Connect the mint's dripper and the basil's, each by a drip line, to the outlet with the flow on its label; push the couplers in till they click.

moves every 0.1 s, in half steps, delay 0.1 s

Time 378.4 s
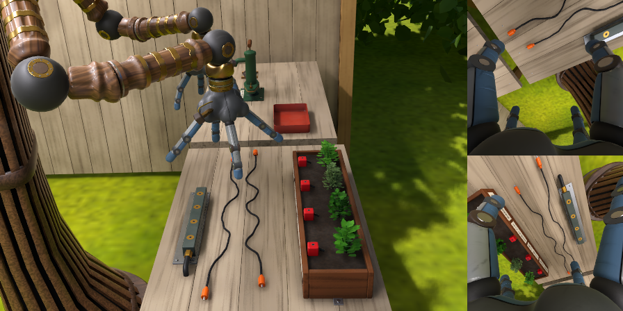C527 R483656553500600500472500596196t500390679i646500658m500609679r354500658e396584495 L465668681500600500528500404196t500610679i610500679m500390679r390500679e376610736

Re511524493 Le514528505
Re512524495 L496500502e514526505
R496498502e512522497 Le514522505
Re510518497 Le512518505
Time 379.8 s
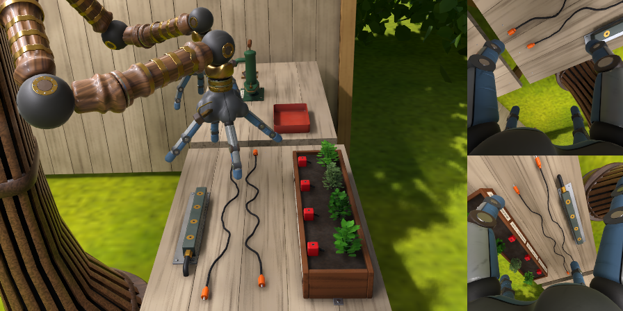C527 R480657554499600500470499595195t500393679i646500658m500607679r354500658e396591492 L465668685500600500530500405196t500610679i610500679m500390679r390500679e377619739

R420520523499482512500t500510500m500489500e498474478 L497498575500484500500e480502524
R408526526498476518500t500507500m500489500e510464475 L495498585500482498500e478500528
R400530527494468523500t500505500m500489500e524460482 L496498591500482500500e474500526
R396532529494464525500t500505500m500489500e539458489 L490500595500480500500e472500525
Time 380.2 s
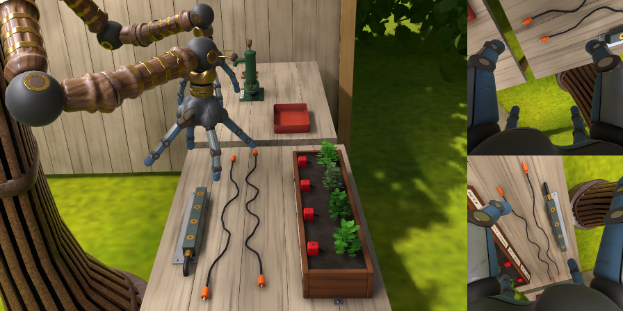C527 R462662559488599497455497589168t500405679i646500658m500593679r354500658e396585487 L465668702500600500542500409196t500610679i610500679m500390679r390500679e370620744

R396530529492464525500t500506500m500489500e542474500 L486500598500480500500e468500525
R394530529488462525500t500507500m500489500 L481500600500480500500e466500521
R394530531488460525500t500508500m500489500 L477498600502478500500e466500521
R394532531486462523500t500508500m500489500 L473498599502478500500e466500519
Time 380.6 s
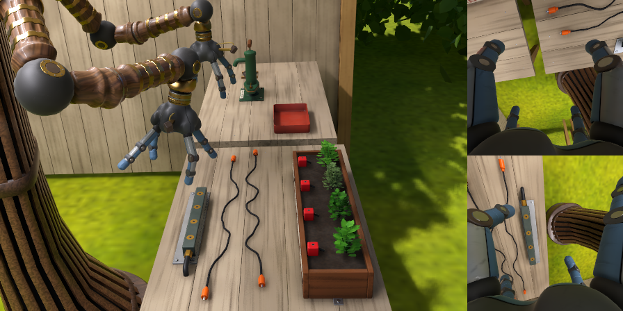C527 R438669564474595484432494573147t500413679i646500658m500579679r354500658e404582489 L462668724500600499556499417196t500610679i610500679m500390679r390500679e361621749

R394532531484464522500t500508500m500489500 L468500595502480500500e465502517
R394532531484464520500t500508500m500488500 L466500591500480500500e467500515
R396530531485468517500t500508500m500488500 L465500585500480502500e469500515
R406528528487474513500t500508500m500488500e561520557 L465498577502482502500e473500512
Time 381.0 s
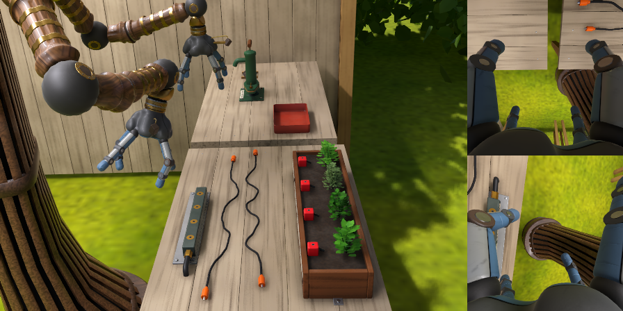C527 R415676570467587464415489552123t500423679i646500658m500566679r354500658e414589499 L455668745500600499569499428196t500610679i610500679m500390679r390500679e352621752

R420524523489480509500t500509500m500487500e579498557 L466498569502484500500e475500510
R439518515493488507500t500511500m500487500e569492550 L471498559500486500500e477500508
R457512512496494504500t500512500m500487500e537502533 L474500546500490500500e483500508
R476506506t500512500m500487500 L482498526502494500500
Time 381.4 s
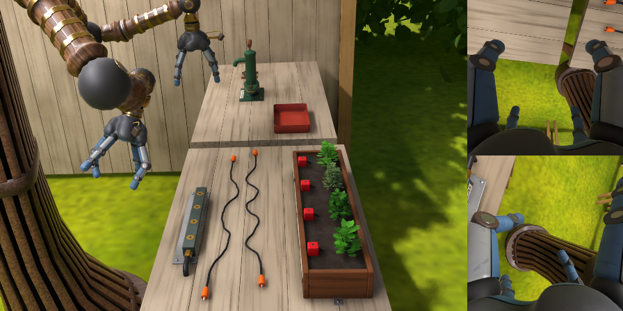C527 R399681574468582453410487541096t500435679i646500658m500551679r354500658e427589510 L448668760500600499577499436196t500610679i610500679m500390679r390500679e346622753

Rt500513500m500487500
Rt500513500m500487500
Rt500513499m500486499
Rt500513499m500486499
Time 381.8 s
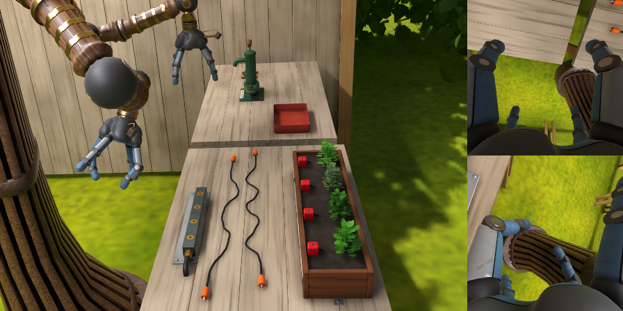C527 R397682575467582453410487541065t500452679i646500658m500536680r354500658e427589510 L447668761501600500578500437196t500610679i610500679m500390679r390500679e345622753

Rt500513500m500492500
Rt500511500m500495500
Rt500511500m500496500 L496498500
Rt500512500
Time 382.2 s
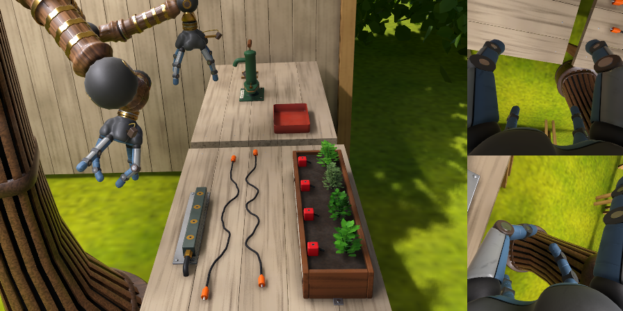C527 R397682575467582453410487541039t500467679i646500658m500525679r354500658e427589510 L447668762500600500578500437196t500610679i610500679m500390679r390500679e345622754

Rt500508496i498500501m500485493r502500501
Rt500501500i500500499m500499500r500500499
Rt500501500i501500499m500499500r499500499
Rt500512495i498500502m500487492r502500502 B503502500
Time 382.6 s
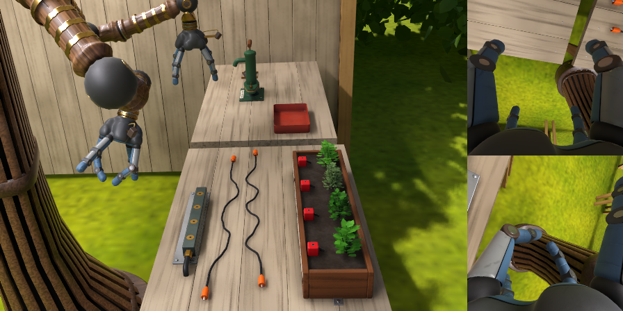C527 R397682575467582453410487541023t500475677i644500658m500518677r356500658e427589510 L447668762500600500578500437196t500610679i610500679m500390679r390500679e345622754

Rt500502501i501500500m500503501r499500500 B512508500
Rt500504498i498500502m500494497r502500502 B524516500
Rt500508495i494500505m500487492r506500505 B532522499
Rt500498502i501500499m500507503r499500499 B533523499
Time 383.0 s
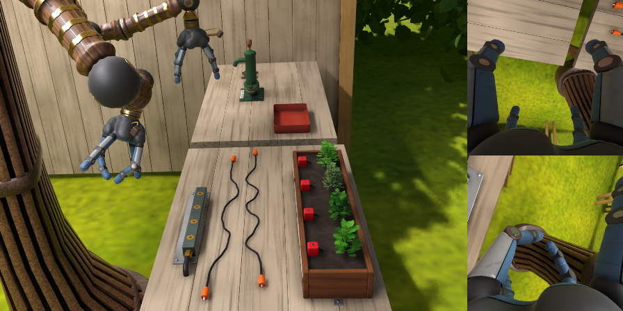C527 R402682580467583454410487541014t500481676i645500659m500514675r355500659e434589518 L452667767501600501578500437196t500610679i610500679m500390679r390500679e353622762

B529519500
B519512501
hold
hold
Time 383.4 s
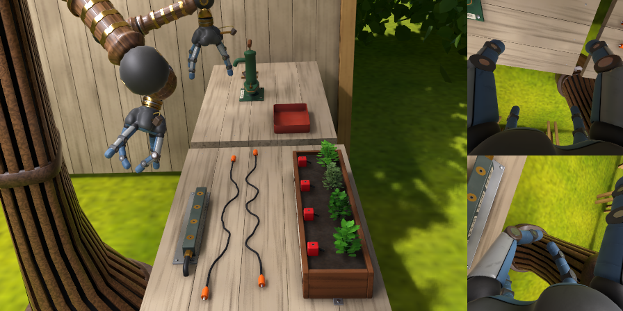C527 R412682593467582453410487541023t500479679i646500658m500521678r354500658e441589526 L462669780500600499578500437196t500610679i610500679m500390679r390500679e359622770

Rt500499500
hold
hold
hold
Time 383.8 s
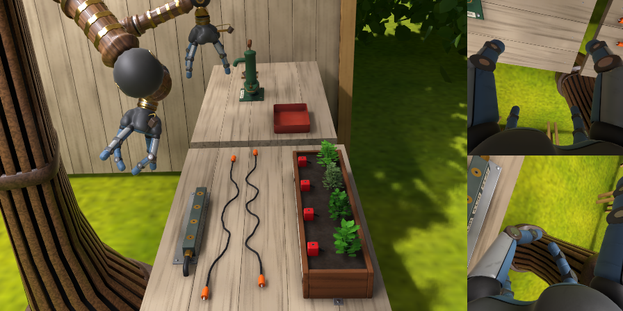C527 R410682590467582454410487541025t500478679i646500658m500522678r354500658e440589525 L460667777501600501578500437196t500610679i610500679m500390679r390500679e359622769

hold
hold
L492494497500500500500
hold
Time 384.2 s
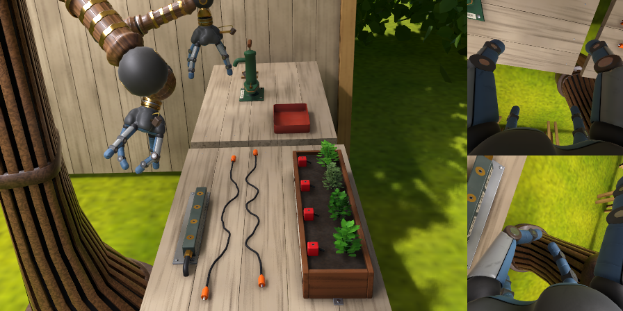C527 R411682591467582453410487541025t500478679i646500658m500522678r354500658e441589526 L461668778500600500578500437196t500610679i610500679m500390679r390500679e359622770

R503502494t500498500m500503500
R523508484
R541514468t500498500
R558518453504498498500 L500500500
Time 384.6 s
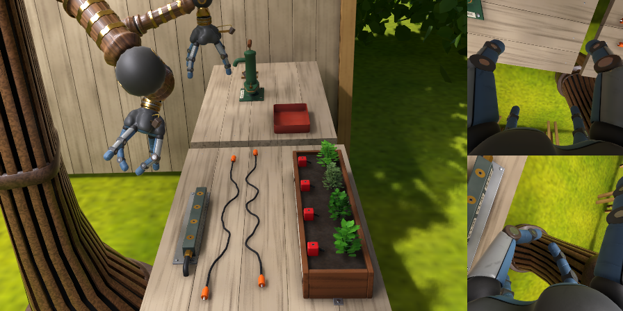C527 R414683588467582453410487541029t500476679i646500658m500524678r354500658e441586524 L460668778500600500578500437196t500610679i610500679m500390679r390500679e359622770

R571524441509496493500
R580528431513494491500e486446451
R584528426515492491500e479446450
R588528424517490488500e476446452
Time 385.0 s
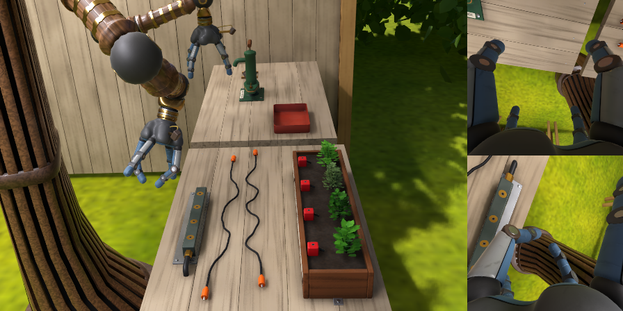C527 R431689575472587458408488536030t500475679i646500658m500525678r354500658e438574513 L461668778500600500578500437196t500610679i610500679m500390679r390500679e359622770

R588528426519490486500e472448454
R588528426519490486500e468454457
R588528428521488486500e452474458
R588528428523488486500e430500460
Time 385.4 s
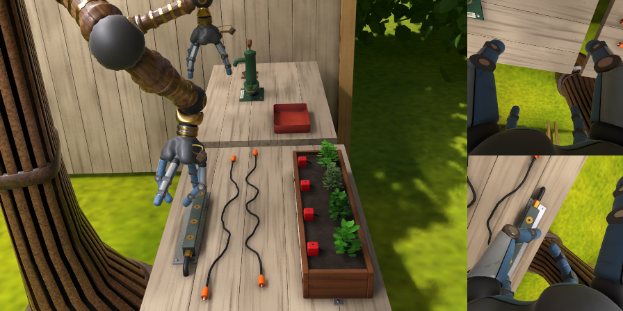C527 R452696559482594469404491527030t500475679i646500658m500525678r354500658e430565504 L461668778500600500578500437196t500610679i610500679m500390679r390500679e359622770

R586528426523490486500e441500469
R586530426521490488500e468492481
R588530428521490488500
R588530428519490488500e486512497
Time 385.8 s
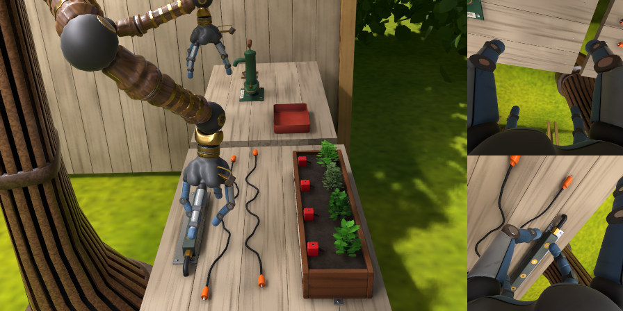C527 R472703542492598485402494518030t500475679i646500658m500525678r354500658e422564499 L460668777500600500578500437196t500610679i610500679m500390679r390500679e359622770

R590528428517490488500e476538504
R588530430517492490500e491548515
R581534435513494493500e512544525
R569542446508498495500e529546538
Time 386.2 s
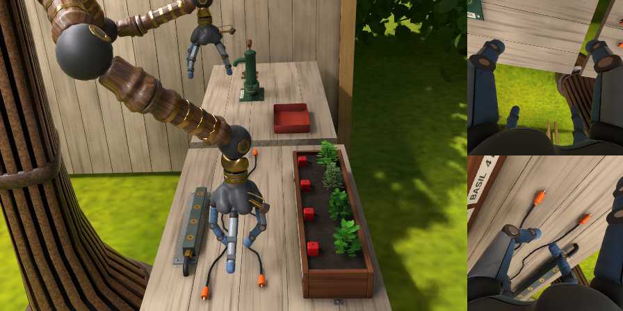C527 R493711526498600498401498510030t500475679i646500658m500525678r354500658e421572502 L461668777500600500578500437196t500610679i610500679m500390679r390500679e359622770

R553550461504500496500e534548543
R528548481
R508538497
R498520504
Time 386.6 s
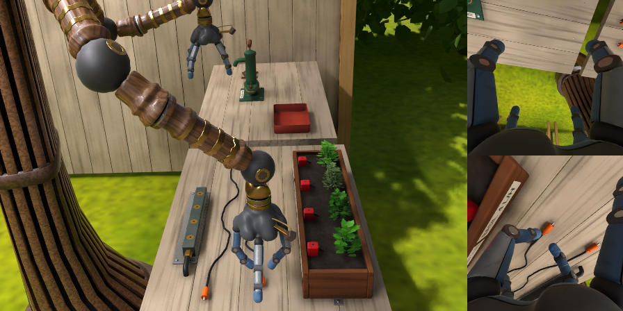C527 R503721518499600501400499509030t500475679i646500658m500525678r354500658e426581509 L461668778500600500578500437196t500610679i610500679m500390679r390500679e359622770

hold
hold
hold
hold
